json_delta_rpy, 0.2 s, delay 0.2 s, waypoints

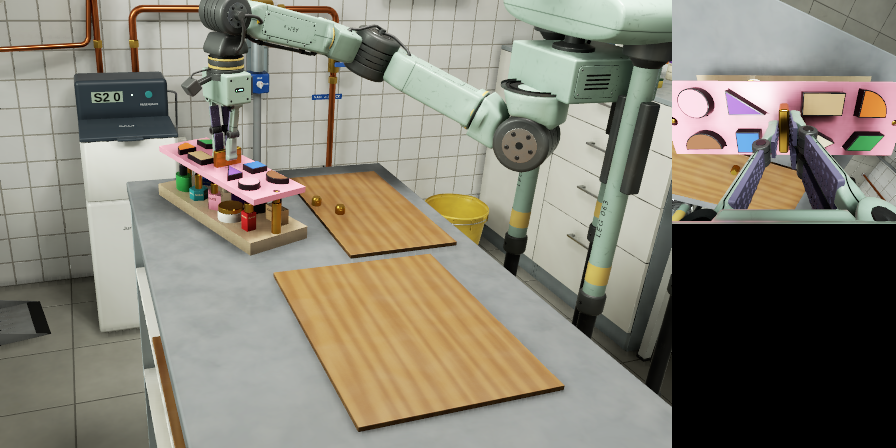R 801 -113 134, 0 0 -100, 36 -93 0, 12. Base. Camera 1038 1103 545, -32 -85 -41, -94 33 5

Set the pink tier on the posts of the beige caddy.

{"arm": {"position": {"x": -0.2, "y": -0.1, "z": -6.5}, "rotation": {"roll": -0.3, "pitch": 0.0, "yaw": -0.4}, "grip": 0.00}, "base": {"forward": -0.7, "left": 0.1, "turn_left": 0.0}}
